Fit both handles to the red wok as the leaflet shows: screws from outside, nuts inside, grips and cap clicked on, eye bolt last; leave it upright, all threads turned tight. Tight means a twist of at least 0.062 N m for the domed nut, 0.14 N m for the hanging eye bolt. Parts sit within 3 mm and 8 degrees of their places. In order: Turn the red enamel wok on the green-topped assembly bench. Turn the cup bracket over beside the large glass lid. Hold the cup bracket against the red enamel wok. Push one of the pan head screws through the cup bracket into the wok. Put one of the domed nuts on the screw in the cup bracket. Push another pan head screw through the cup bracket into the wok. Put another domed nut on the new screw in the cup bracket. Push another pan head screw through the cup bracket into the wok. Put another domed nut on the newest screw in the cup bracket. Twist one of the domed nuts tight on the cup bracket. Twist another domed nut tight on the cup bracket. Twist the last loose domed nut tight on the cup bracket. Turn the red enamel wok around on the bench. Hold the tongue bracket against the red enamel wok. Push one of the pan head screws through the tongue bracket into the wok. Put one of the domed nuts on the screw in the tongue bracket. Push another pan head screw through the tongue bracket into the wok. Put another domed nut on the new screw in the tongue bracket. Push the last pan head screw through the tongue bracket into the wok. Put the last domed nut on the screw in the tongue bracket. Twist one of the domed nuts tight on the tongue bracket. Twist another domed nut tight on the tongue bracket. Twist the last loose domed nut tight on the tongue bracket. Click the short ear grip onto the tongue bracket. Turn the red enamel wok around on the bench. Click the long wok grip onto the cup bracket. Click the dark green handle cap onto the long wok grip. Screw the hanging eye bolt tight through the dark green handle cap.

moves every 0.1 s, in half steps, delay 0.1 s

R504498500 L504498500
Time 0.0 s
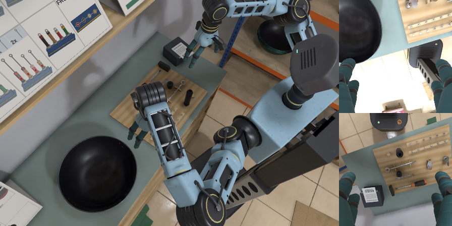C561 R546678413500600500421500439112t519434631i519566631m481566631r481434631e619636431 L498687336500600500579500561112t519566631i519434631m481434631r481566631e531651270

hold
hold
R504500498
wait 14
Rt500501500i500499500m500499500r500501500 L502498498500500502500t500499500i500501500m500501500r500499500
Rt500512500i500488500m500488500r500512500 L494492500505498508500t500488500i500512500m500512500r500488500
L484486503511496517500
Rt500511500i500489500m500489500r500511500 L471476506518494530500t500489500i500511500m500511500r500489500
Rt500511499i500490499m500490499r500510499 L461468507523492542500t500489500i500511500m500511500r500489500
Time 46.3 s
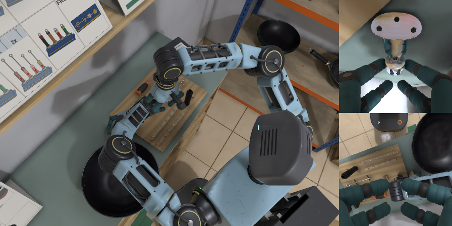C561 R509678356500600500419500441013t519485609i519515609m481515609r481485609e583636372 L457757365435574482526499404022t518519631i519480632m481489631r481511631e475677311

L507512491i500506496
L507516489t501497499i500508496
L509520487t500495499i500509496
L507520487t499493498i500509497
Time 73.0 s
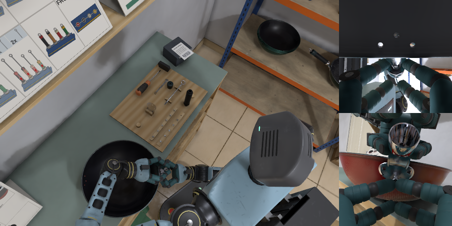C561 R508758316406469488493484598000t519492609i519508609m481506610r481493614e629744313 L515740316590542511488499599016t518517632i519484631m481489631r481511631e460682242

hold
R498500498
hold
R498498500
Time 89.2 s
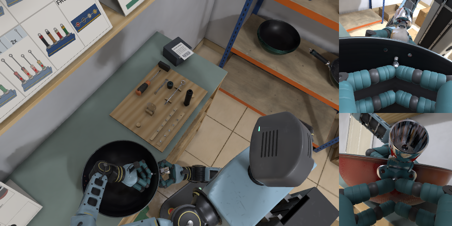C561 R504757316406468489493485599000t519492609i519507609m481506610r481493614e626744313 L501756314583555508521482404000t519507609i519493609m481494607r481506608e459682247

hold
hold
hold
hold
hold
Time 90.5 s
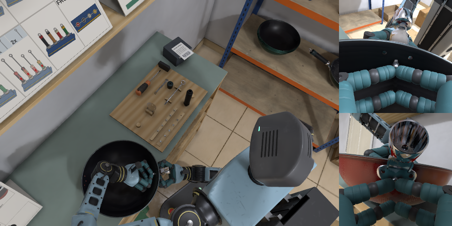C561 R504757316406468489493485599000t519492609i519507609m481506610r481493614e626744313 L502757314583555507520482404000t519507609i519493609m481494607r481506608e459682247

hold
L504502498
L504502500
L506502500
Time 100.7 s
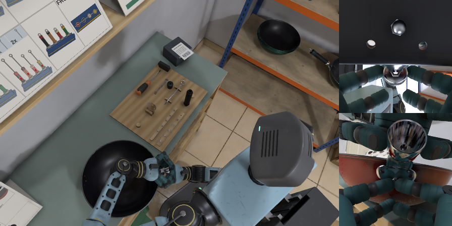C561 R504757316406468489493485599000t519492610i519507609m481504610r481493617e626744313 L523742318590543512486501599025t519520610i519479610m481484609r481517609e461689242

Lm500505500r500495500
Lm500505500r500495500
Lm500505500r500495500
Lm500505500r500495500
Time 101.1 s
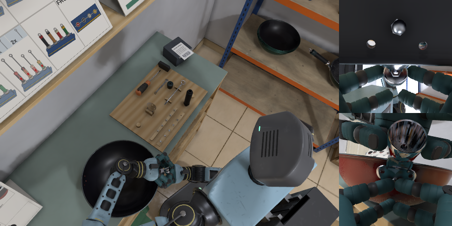C561 R504757316406468489493485599000t519492610i519507609m481504610r481493617e626744313 L523742318590543512486501599026t519521610i519479609m481490609r481511609e461689242

Lm500505500r500495500
Lm500502500r500497500
Lt500494496i500508495m500506495r500494495
Lt500489493i500516490m500512489r500488489
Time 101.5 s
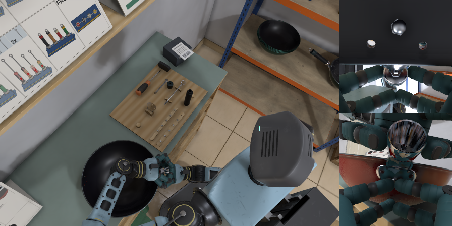C561 R504757316406468489493485599000t519492610i519507609m481504610r481493617e626744313 L523742318590543512486501599025t519521609i519479609m481494609r481507610e461689242

Lt500487490i500520485m500516483r500484483
Lt500488492i500518487m500514486r500485486
Lt500488492i500518487m500515487
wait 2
Rt500501499i500498498r500501500 L500496500500500496500
Rt500500499i500500501m500501500r500501500 L500494500500500494500
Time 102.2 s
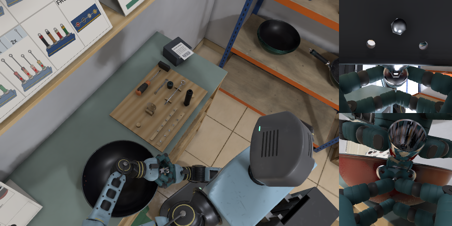C561 R504757316406468489493485599000t519492610i519507609m481504610r481493617e626744313 L523742318590542512486501599020t519518608i519482608m481496607r481505607e461689242

Rt500498500i500502500m500502500r500498500 L500496500500500494500
Rt500495500i500505500m500505500r500495499
R506502500t500491501i500509500m500510500r500487497
R510504501t500493500r500491494 L502498500
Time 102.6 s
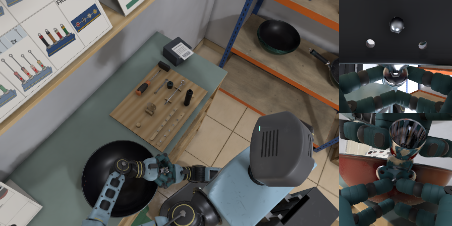C561 R504757316406468489493485599002t519490609i519508609m481506610r481491618e626744313 L523742318591540512486502599020t519518608i519482608m481496607r481505607e461689242

R522506502t500498500i500504500m500506499r500496494
R534504503r500501494
R550500508502498502500
R561490513502492504500
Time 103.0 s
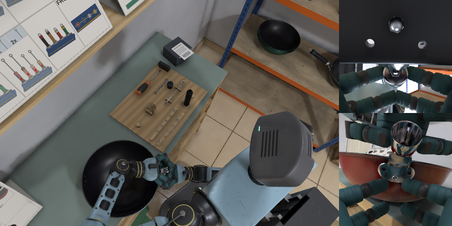C561 R508758316406469489493485599014t519485609i519515609m481514609r481484611e628744313 L523742318591540512486502599020t519518608i519482608m481496607r481505607e461689242

R570476526505480508500r500501499
R573460538507466515500
R572446548511454519500e551508618
R572440554511448519500e539502634
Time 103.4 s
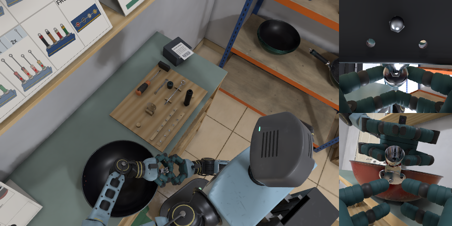C561 R518754320409465477483481597014t519485609i519515609m481514609r481485609e637744319 L523741318591540512486502599020t519518608i519482608m481496607r481505607e461689242

R570438556515444515500e531494641
R570438558517442511500e521484640
R568440556519440508500e513476636
R566442557522440502500e505468631
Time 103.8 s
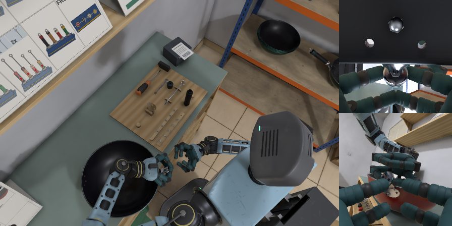C561 R529744329423462449457472586014t519485609i519515609m481514609r481485609e643744341 L523742318591540512486502599020t519518608i519482608m481496607r481505607e461689242

R562444557524442496500e500460622 Lt500488493i500518486
R556448557527446492500e495454616
R552452556531448486500
R548458554534450483500
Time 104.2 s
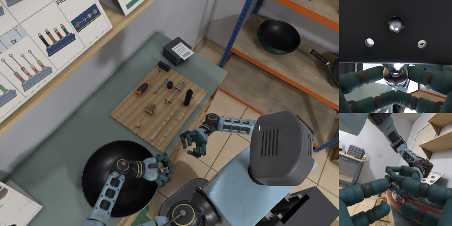C561 R539736337442472423432464564014t519485609i519515609m481514609r481485609e645738361 L523742318591540512486502599020t519518608i519482608m481496607r481505607e461689242

R542462556536454479500
R538468553538458475500
R532472553542462471500
R528478552545466470500
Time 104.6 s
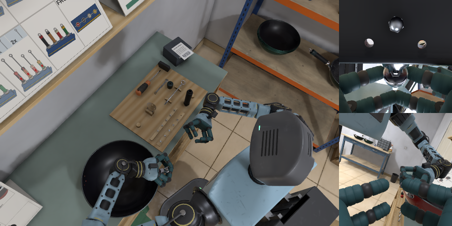C561 R546731345462495408415463537014t519485609i519515609m481514609r481485609e642729376 L523742318591540512486502599020t519518608i519482608m481496607r481505607e461689242

R522484552547472468500
R516490551547476466500
R512496551549482464500
R506500549551486464500
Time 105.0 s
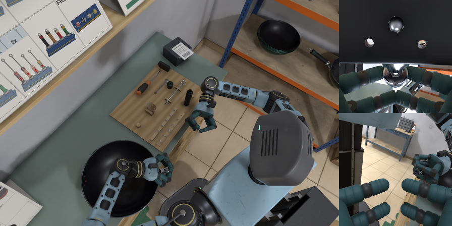C561 R550729354478524405405473515014t519485609i519515609m481514609r481485609e637721386 L523742318591540512486502599020t519518608i519482608m481496607r481505607e461689242

R502504548553492464500
R498510546555496464500
R494516546557502464500
R490520545557506466500
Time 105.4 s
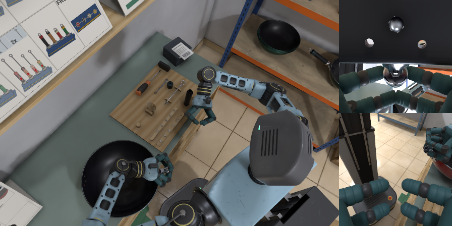C561 R550731361489550414401487505014t519485609i519515609m481514609r481485609e631714393 L523742318591540512486502599020t519518608i519482608m481496607r481505607e461689242

R486524545559512469500
R484528545559514471500
R480532545559518471500
R476536544560522473500
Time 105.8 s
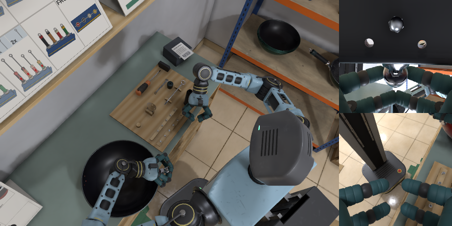C561 R548736370498578437401506509014t519485609i519515609m481514609r481485609e625708396 L523742318591540512486502599020t519518608i519482608m481496607r481505607e461689242

R474540544560526477500
R472542544562530479500
R471546542562532483500
R468548544561536485500e456484502
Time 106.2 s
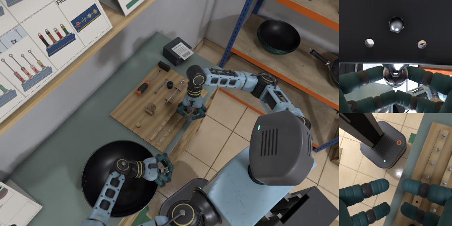C561 R544742377503592462404513524014t519485609i519515609m481514609r481485609e618705398 L523742318591540512486502599020t519518608i519482608m481496607r481505607e461689242

R467550541561538489500
R467550541559538491500
R471544536553534494500
R478536528542526497500
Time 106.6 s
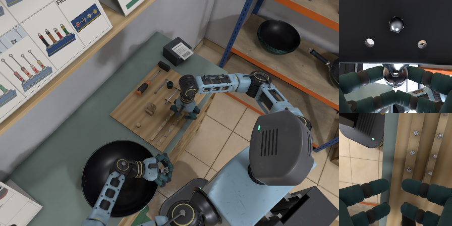C561 R539750385507600493412509547014t519485609i519515609m481514609r481485609e611703398 L523742318591540512486502599020t519518608i519482608m481496607r481505607e461689242

R487522515528516500500
hold
hold
hold
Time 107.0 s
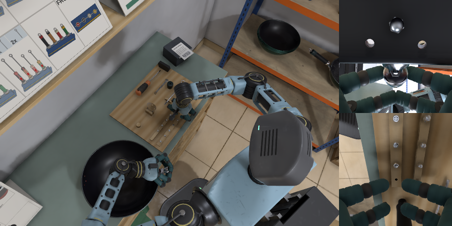C561 R535755389509599511418501558014t519485609i519515609m481514609r481485609e606703397 L523742318591540512486502599020t519518608i519482608m481496607r481505607e461689242

R502500500
hold
Li500519485
L504498498502500500500
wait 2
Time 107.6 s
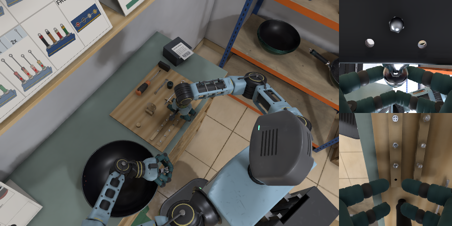C561 R535755389508599512418500558014t519485609i519515609m481514609r481485609e606703397 L523741318591540513486501599020t519518608i519482608m481496607r481505607e461689242

L502498498
L502498498
hold
hold
